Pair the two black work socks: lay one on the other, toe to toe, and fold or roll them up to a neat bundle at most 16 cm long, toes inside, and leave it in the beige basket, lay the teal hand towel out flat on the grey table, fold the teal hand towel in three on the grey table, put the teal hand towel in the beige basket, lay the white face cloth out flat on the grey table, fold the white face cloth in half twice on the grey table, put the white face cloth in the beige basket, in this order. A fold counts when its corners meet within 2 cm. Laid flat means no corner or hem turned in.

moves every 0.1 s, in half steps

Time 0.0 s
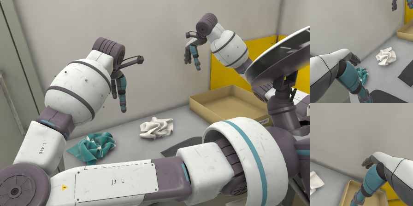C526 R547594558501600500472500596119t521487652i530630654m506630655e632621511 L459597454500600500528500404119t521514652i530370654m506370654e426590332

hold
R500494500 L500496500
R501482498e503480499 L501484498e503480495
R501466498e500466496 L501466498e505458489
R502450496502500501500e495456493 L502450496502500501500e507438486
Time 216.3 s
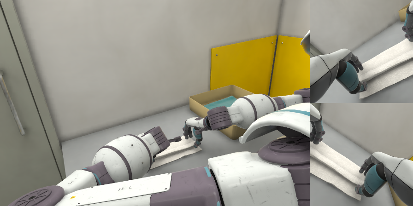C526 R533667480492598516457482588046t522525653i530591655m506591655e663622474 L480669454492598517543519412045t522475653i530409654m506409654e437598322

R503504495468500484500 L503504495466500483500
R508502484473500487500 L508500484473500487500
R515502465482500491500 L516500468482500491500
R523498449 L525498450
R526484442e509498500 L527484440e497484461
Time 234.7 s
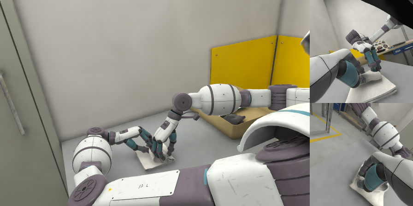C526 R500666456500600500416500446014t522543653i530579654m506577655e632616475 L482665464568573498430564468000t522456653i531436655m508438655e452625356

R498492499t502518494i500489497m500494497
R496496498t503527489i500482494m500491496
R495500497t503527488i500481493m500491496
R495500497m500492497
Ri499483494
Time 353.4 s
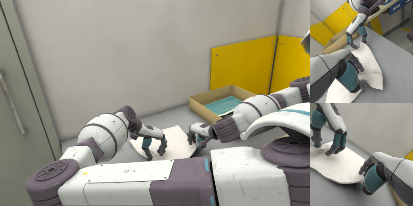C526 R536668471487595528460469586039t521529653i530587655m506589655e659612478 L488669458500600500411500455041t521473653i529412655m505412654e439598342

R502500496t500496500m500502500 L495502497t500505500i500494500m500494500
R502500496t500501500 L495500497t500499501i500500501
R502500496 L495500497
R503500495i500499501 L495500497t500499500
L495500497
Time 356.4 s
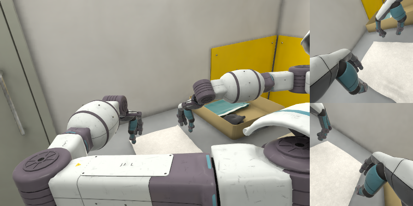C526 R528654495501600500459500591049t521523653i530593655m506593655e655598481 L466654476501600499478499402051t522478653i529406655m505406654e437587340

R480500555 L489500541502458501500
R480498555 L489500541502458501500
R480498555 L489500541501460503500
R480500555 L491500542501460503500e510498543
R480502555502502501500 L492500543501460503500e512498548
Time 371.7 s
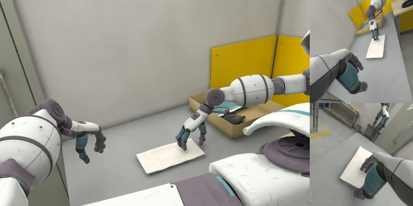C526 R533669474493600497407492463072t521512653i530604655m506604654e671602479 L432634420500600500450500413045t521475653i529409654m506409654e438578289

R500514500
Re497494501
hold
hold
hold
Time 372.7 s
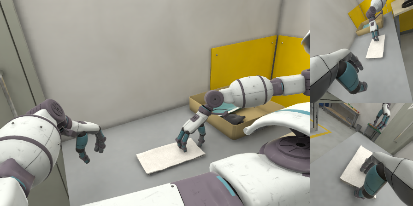C526 R532671474493600498407493463064t521515653i530600655m506600654e669602479 L432634420500600500450500413045t521475653i529409654m506409654e438578289

R493506496t500504500i500495500m500495500
R493506496t500504500i500495500m500495500
R493506496t500505500i500495500m500495500
R493508496i500494500m500495500
R495508497t500505500i500494500m500495500
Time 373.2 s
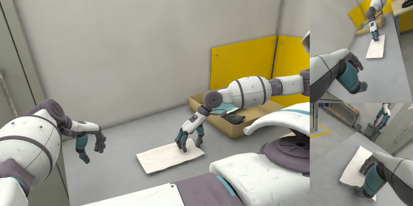C526 R530671473493600498407493463055t521517653i530592655m506593654e668602479 L432634420500600500450500413045t521475653i529409654m506409654e438578289

R495508497t500505500i500494500m500495500
R495508497t500506500i500494500m500495500
R493508496t500506500i500494500m500495500
R495508497t500506500i500493500m500495500
R495508497t500506500i500493500m500496501
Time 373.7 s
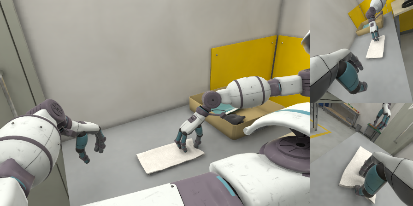C526 R529671472493600498407493463044t521521654i529584655m506585654e667602480 L432634420500600500450500413045t521475653i529409654m506409654e438578289

R494508499t500507499i500493499m500496500
R492508498i500492499m500495500
R493508496t500506500i500493500m500495500
R495508497t500505500m500496500
R495508497i500494500m500496501
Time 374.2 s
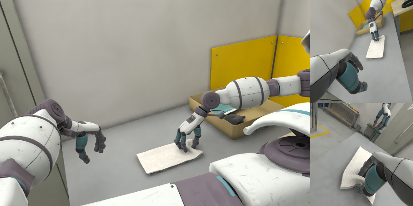C526 R527671472493600498407492463029t521527653i529575655m506577654e665603480 L432634420500600500450500413045t521475653i529409654m506409654e438578289

R495510497t500507500i500492499m500496500
R495510497i500492499m500496500
R495510497t500507500i500493499m500496500
R495510497t501507500i500498500m500496501
R495510497t501508500m500496501
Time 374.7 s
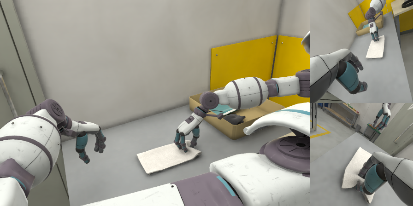C526 R526671471493600498407492463017t521532654i529568655m506571654e664603480 L432634420500600500450500413045t521475653i529409654m506409654e438578289

R495510497t501504499m500496500
R495512497m500495500
R495512497m500495500
Rt500505499i500499499m500501500
R498510499499500497500t501517496i500492497m500498498
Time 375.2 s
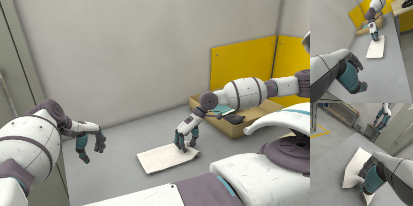C526 R524671471493600498407492463014t521532653i529567654m506567654e663603480 L432634419500600500450500413045t521475653i529409654m506409654e438578289

Rt503530492i500484494m500495497
R500508500t504537487i499478490m501491495
R500496500m501491496
R499484497m501491496e503486504
R496472498t503531488i495481491e497480505
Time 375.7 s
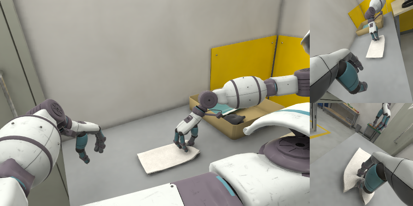C526 R524669470494600497407493463003t521541652i535563653m507565653e662602480 L432634420500600500450500413045t521475653i529409654m506409654e438578289

R496468498t504531488e500480504
R496476498i495480491m500491496
Rt507532488i501478491
R500500500m500490496
Rm500489496
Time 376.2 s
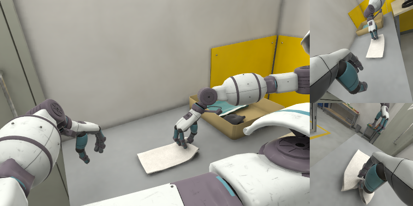C526 R524665470494600497407493463003t518540652i529562654m506564653e662599481 L432634420500600500450500413045t521475653i529409654m506409654e438578289

Rt507534487i499478490
Rt507535487m501489495
hold
Rt507536486i499478490m501489495
R493490496504500493500
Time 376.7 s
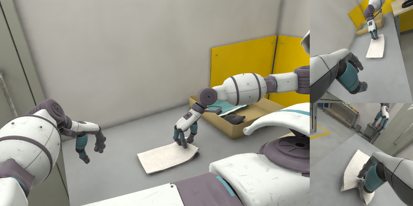C526 R524665470494600497407493463002t518540653i530561654m505563654e662599481 L432634420500600500450500413045t521475653i529409654m506409654e438578289

R483478494507500486500t507537486
R468460489511500478500i498478490m502488495
R459452484512500470500
R444446477514498467500t507539485i498478489e384422505
R433448474514496467500m501488494e364422496
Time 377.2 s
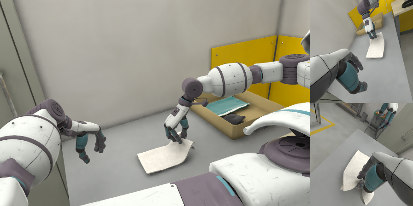C526 R515654467516599506409517463002t518538654i529560654m506562654e644587483 L432634420500600500450500413045t521475653i529409654m506409654e438578289

R420460468514496467500e352432483
R417480466514496467500e345448471
R418506467514498471500e356470463
R427528471511498477500e377490460
R446542478508500484500
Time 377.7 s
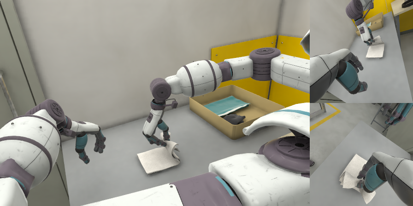C526 R496654460539590516417543464002t518538654i529559654m505561654e609576476 L432634420500600500450500413045t521475653i529409654m506409654e438578289

R462544486505500489500
R473542491504500495500
R479538492504498497500
R489526495
hold
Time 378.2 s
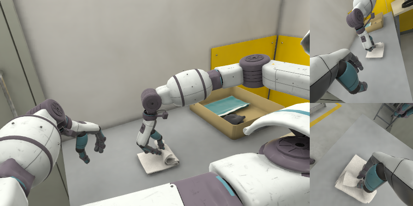C526 R491662458543588518419547465002t518538654i529559654m505561654e597581471 L432634420500600500450500413045t521475653i529409654m506409654e438578289

hold
hold
hold
hold
R488500492
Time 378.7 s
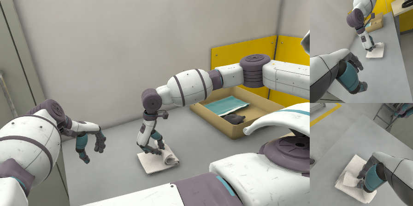C526 R491662458543588519419547465002t518538654i529559654m505561654e597581471 L432634420500600500450500413045t521475653i529409654m506409654e438578289

R479500488t507540485i499480490m502490495
R481500489t505526491i500493496m501501498
Rt503500499i501518502m500518501
Rt503483499i500535501m499531501
Rt503477500m500527501
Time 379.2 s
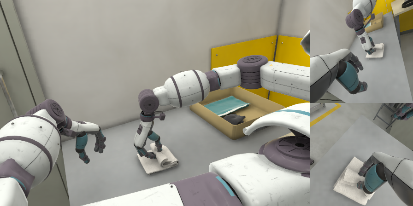C526 R488662456543588519419547465030t521532653i530583656m506583655e595582470 L432634420500600500450500413045t521475653i529409654m506409654e438578289

Rt502478499i499525498m500518499
Rt500491500i500510499m500510499
Rt500499500i500503500m500505500
hold
hold
hold
